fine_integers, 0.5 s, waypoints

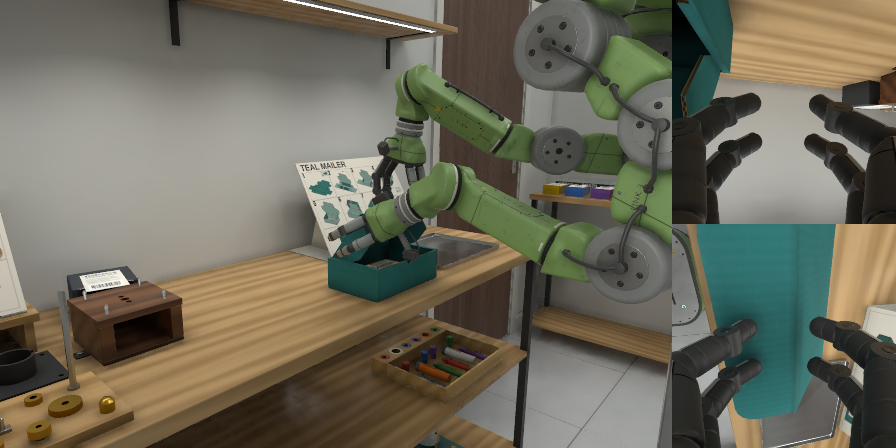R 495 24 205, 21 0 -98, 98 1 21, 40, tips 19 -28 146, 18 28 147, -18 28 146, -18 -28 146. L 486 205 142, 86 13 -50, -17 98 -3, 37, tips 18 27 146, 18 -26 146, -18 -26 146, -18 26 147. Base. Camera -161 911 377, 68 -71 -20, -73 -69 -1
49512,2387,20471,21022,21177,2228,3990,1874,-2798,14640,1842,2793,14665,-1842,2761,14616,-1842,-2758,14611,48611,20472,14209,-2006,20798,694,3669,1847,2680,14650,1842,-2589,14633,-1842,-2635,14623,-1842,2599,14682,0,0,0

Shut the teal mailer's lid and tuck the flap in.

49668,2398,20385,21006,21171,2227,4250,1774,-3055,14746,1842,2797,14659,-1842,2764,14610,-1842,-2778,14614,57422,21246,11032,-1207,26044,-3652,3952,1847,2812,14646,1842,-2756,14628,-1842,-2806,14615,-1842,2788,14676,3,4,-2
